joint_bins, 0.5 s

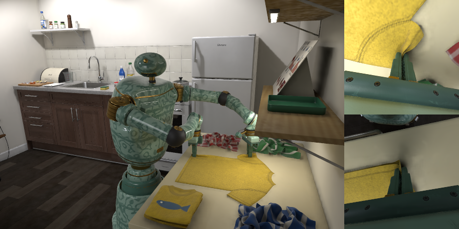R joints 85 -6 -96 102 106 -109 126, 327 105 777, -1 2 -100, -29 96 2, 3. L joints 95 41 -94 81 112 -95 115, 592 265 783, 1 2 -100, -72 69 1, 4. Torso joints 218. Base. Camera 998 -1035 1392, -56 78 -27, 81 58 -2

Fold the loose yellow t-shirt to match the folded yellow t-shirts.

123 153 143 152 120 140 116 2 147 105 124 128 136 98 126 1 128 128 128 128
